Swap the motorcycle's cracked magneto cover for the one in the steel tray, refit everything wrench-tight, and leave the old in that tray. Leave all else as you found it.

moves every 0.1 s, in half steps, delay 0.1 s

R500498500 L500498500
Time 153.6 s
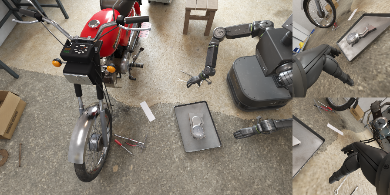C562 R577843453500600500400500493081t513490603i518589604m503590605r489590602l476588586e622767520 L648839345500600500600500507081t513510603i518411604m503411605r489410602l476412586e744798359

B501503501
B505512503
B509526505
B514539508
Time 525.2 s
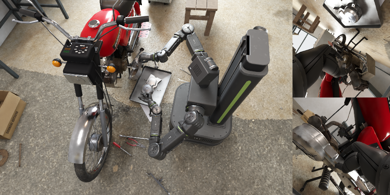C562 R470789480452584524416448514006t514526604i517545604m504542604r490550601l477547591e562759523 L466818419408494539464472411018t513482604i513440605m505463562r492466556l482468549e496801309

R498516408493468517500e467512489 L489520437529476470500
R491524410494470516500 L489518437531476471500
R483534416495472514500 L489520437531478471500
R475542419497476513500 L489520437531478471500
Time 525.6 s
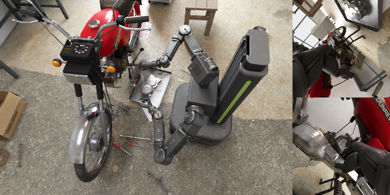C562 R469792464441580512420440501006t514526604i517545604m504542604r490550601l477548592e557761522 L464822408404505526474494404018t513482604i513440605m505463562r492466556l482468549e505806301

R468548427496480510500t501535482l504497498 L487518438531478471500
R463554430498484509500e430534468 L486518437529476470500
R460556436496488507500e431532466 L489518437529476470500
R458558439496490507500i499485493m499497499r500496499l503498499 L489518437529476470500
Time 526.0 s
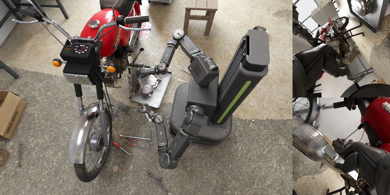C562 R463801451436577504423436492006t513526604i517545604m504542604r490550602l477549591e546767518 L462826396403519515487515402018t513482604i513440605m505463562r492466556l482468549e513807295

R455560442496490507500 L489518437531478471500
R455560442498490506500 L487514438531478471500
R457558443499490507500 L487514436529476470500
R457558443499490507500 L489514437530476468500
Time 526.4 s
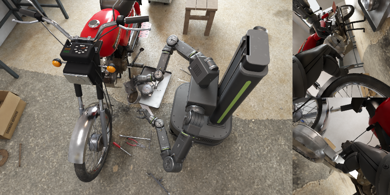C562 R456812441433574499426434488006t512526604i519544604m503543605r489551602l478551591e535773511 L460829386406534508504533406018t513482604i513440605m505463562r492466556l482468549e519805290

R457560446498490506500m501496498r501494498l502497499e453544451 L487514436530476468500e517470472
R457564446498492506500e455544448 L487514436531478471500
R461566447496492505500 L487514436529478470500
R463568449498494506500 L489512437529476470500
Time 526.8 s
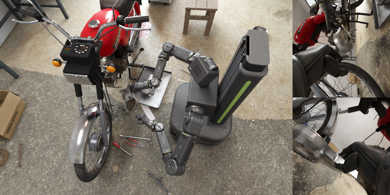C562 R448823431431572495429431484006t512525604i519544604m504543605r490551602l478552591e527781503 L458832374413550503524547415018t513482604i513440605m505463562r492466556l482468549e523800285

R466572451497494503500 L489512437529476470500
R469574454499496504500e472552441 L489512437529476470500
R472576457t505535482i497487494l501496499 L487512436529478470500
R475578459 L487512436529478470500
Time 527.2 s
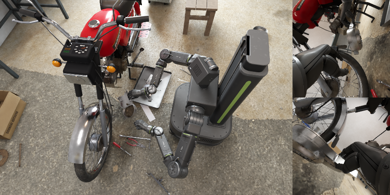C562 R442836423430571492431430482006t511525604i519544604m504543605r490551602l478552591e522790494 L456835364423564502544555429018t513482604i513440605m505463562r492466556l482468549e526794280

R476580460 L489512434529476470500
R478582462e489552434 L489512434529476470500
R481580464 L489512434529476470500
R484576470 L487512436529478470500
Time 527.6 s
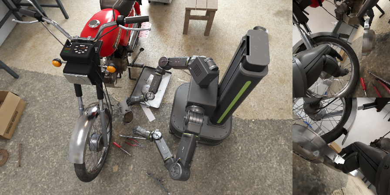C562 R438850415430571492431430482005t512525604i522543604m504542605r490551602l479552591e519799483 L455838353436576505563556446018t513482604i513440605m505463562r492466556l482468549e527786277

R489568479t506535481i495487493m500497498r501493497l499496499 L487512436529478470500
R494556489 L489512437529478470500
R498542499 L491508444525480474500
R500530500i500488495m500498499r500495498l502496499 L493506457520484480500
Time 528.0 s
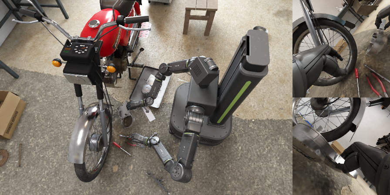C562 R436862412430571492431430482004t512526604i515544603m504542604r490549602l476551591e519807473 L453841342449585512578552464018t513482604i513440605m505463562r492466556l482468549e528777274

R500516503 L495502475
Rt506533482m500494496
L500498497501498498500
Rt505533483i503486494
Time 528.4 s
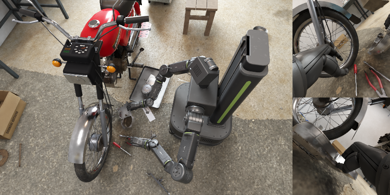C562 R436865412430571493431430482003t513527603i514545604m503541603r490548601l476549590e520810471 L452842338454588515583548472018t513482604i513440605m505463562r492466556l482468549e529773274

R502496501497500500500
hold
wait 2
R500496500
R500500500e495496496
